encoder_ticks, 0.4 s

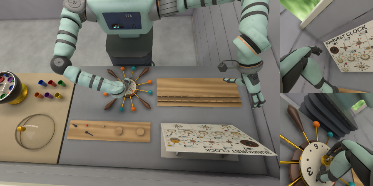R joints 88 30 -93 89 144 -78 -75, 366 0 776, 0 1 -100, -94 35 0, 19, tips 13 18 91, 14 60 92, 5 38 54. L joints 139 98 -119 97 -124 86 -144, 531 478 1101, 0 0 -100, -80 -61 0, 81, tips 13 28 92, 18 -107 92, 4 -108 93. Torso joints 198. Base. Camera 731 146 1619, -35 -7 -93, -4 100 -6
3045,2390,992,3060,3682,1156,1198,19,13,18,91,14,60,92,5,38,54,3624,3165,689,3148,636,3031,406,81,13,28,92,18,-107,92,4,-108,93,198,0,0,2048

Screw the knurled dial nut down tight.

3107,2225,953,2953,3752,786,927,20,13,17,90,13,62,92,5,37,62,3624,3165,689,3150,636,3030,408,81,13,29,92,18,-107,92,4,-108,93,199,0,0,2048
